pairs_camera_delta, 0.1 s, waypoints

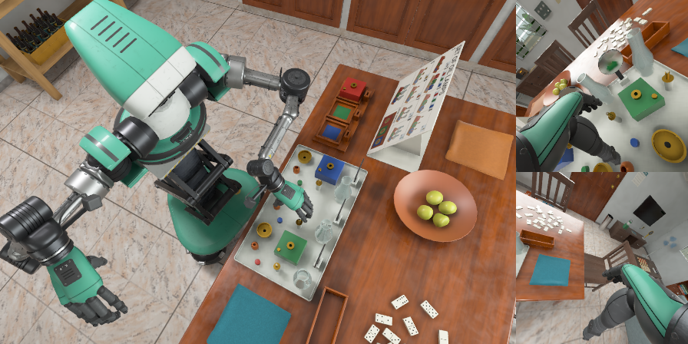R -309 239 657, 10 47 88, 53 73 -44, 96, tips 15 -12 123, 21 106 124, 4 106 125, -13 107 122, -28 104 102. L 108 130 1036, 9 46 89, -87 -39 30, 96, tips 16 9 124, 21 -103 125, 4 -102 125, -12 -103 121, -28 -100 105. Base. Camera 1092, -10 -47 -88

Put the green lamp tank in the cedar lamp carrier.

R: position x=+0 y=+0 z=+0 rotation rx=+0.0 ry=+0.0 rz=+0.0 thumb thumb_x=+0 thumb_y=+0 thumb_z=+0 index index_x=+0 index_y=+0 index_z=+0 ring ring_x=+0 ring_y=+0 ring_z=+0 | L: position x=-2 y=+50 z=-26 rotation rx=+0.7 ry=+0.8 rz=+0.4 grip=-1 thumb thumb_x=+0 thumb_y=+0 thumb_z=+0 index index_x=+0 index_y=+1 index_z=+0 middle middle_x=+0 middle_y=+0 middle_z=+0 ring ring_x=+0 ring_y=+0 ring_z=+0 little little_x=+0 little_y=-2 little_z=-1 | base forward=+0 left=+0 turn_left=+0.0
